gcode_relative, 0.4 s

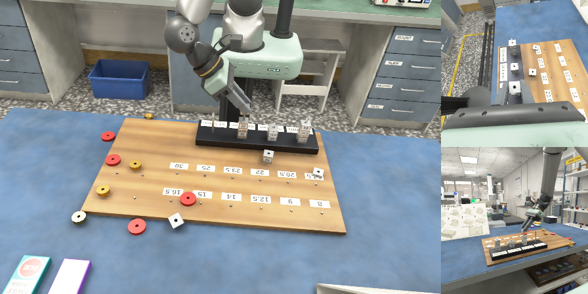R 501 11 134, -2 67 -74, 100 0 -2, 24. Base. Camera 1186 -27 579, -76 -2 -65, -6 100 5

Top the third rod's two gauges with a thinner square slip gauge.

G91 G1 X-1.1 Y0.5 Z-21.1 A-1.1 B-1.0 C0.2 S0.0
